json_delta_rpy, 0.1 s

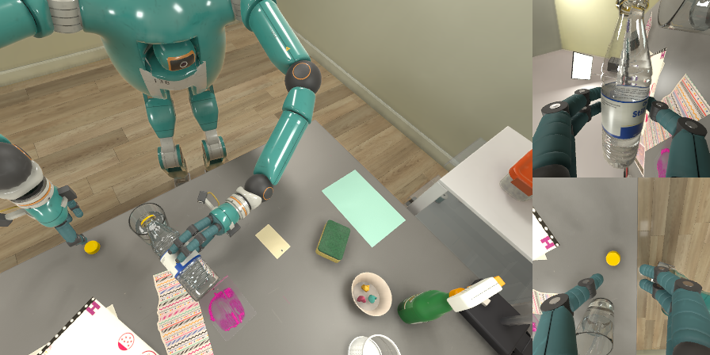R 576 -280 90, 0 -1 -100, -96 -29 0, 50, tips 0 -34 146, 12 33 147, -12 34 147. L 712 -69 117, 48 -88 1, -11 -7 -99, 53, tips 0 39 145, 12 -31 146, -12 -31 146. Camera 910 -1 690, -49 24 -84, 31 95 9

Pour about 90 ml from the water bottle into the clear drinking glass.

{"right": {"position": {"x": -4.2, "y": 0.2, "z": 4.8}}, "left": {"position": {"x": 0.1, "y": -0.2, "z": 0.7}, "rotation": {"roll": 0.0, "pitch": -0.2, "yaw": 0.0}, "grip": 0.30}}
